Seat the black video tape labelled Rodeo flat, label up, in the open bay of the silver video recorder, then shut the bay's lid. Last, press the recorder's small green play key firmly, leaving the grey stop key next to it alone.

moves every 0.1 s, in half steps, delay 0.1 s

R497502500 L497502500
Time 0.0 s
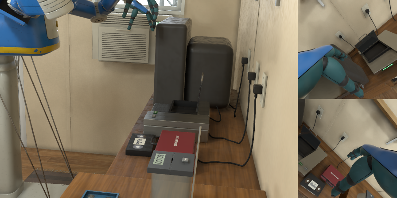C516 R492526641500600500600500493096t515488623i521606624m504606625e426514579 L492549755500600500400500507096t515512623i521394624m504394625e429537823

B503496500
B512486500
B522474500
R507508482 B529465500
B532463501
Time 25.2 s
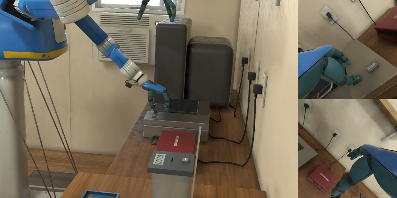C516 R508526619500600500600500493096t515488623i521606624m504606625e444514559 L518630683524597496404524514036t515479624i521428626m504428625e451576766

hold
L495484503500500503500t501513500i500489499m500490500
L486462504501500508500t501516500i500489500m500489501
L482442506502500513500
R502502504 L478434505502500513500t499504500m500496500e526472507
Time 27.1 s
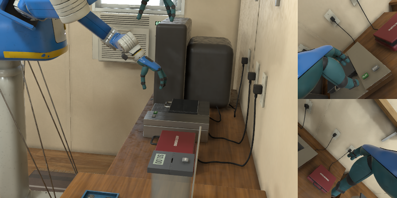C516 R507526620500600500600500493096t515488623i521606624m504606625e444514559 L508606685507600499401507515058t515490625i521417626m504416625e457567772

done
